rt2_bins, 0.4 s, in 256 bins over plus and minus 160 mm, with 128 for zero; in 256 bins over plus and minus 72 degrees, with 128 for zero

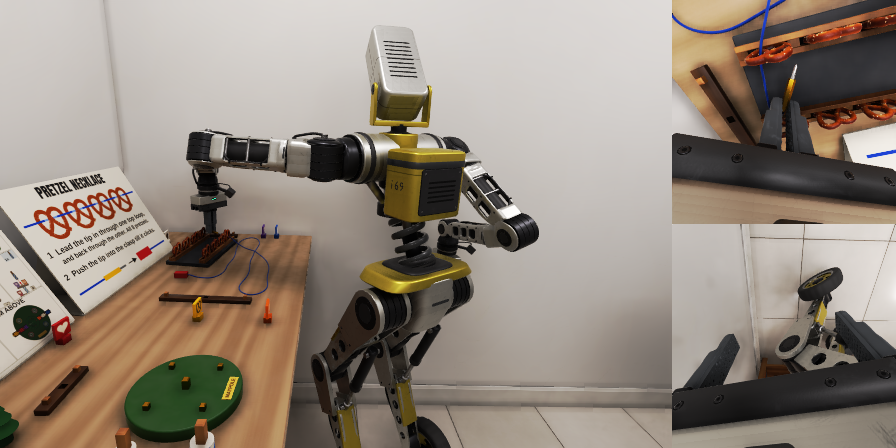R 80 -302 661, 0 -2 -100, -96 30 0, 110. L 521 375 836, 0 0 -100, -43 90 0, 7. Base. Camera -709 678 1208, 80 -53 -27, -54 -84 4

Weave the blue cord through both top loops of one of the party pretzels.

0 128 128 128 128 128 128 0 124 130 125 128 128 168 255 128 128 128
